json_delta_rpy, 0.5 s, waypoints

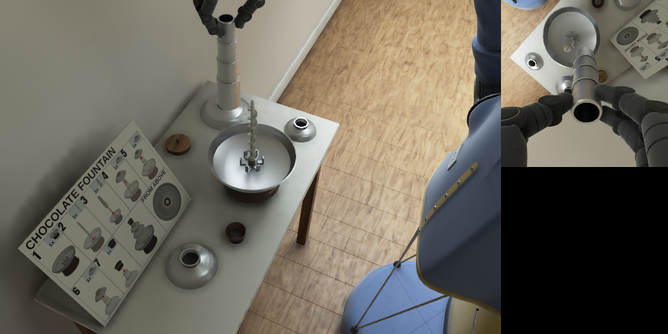R 710 11 558, 13 -13 -98, 77 63 2, 26, tips 0 -24 176, 15 21 177, -15 27 178. Base. Camera 383 846 1169, 20 -60 -77, -95 -32 1

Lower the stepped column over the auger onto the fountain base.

{"arm": {"position": {"x": -12.8, "y": -1.6, "z": 17.7}, "rotation": {"roll": -0.2, "pitch": 0.5, "yaw": -0.1}, "grip": 0.08, "thumb": {"thumb_x": 0.0, "thumb_y": 21.5, "thumb_z": -8.3}, "index": {"index_x": 0.0, "index_y": -13.0, "index_z": -4.4}, "middle": {"middle_x": 0.0, "middle_y": -22.1, "middle_z": -7.5}}, "base": {"forward": 0.1, "left": 0.0, "turn_left": 0.0}}
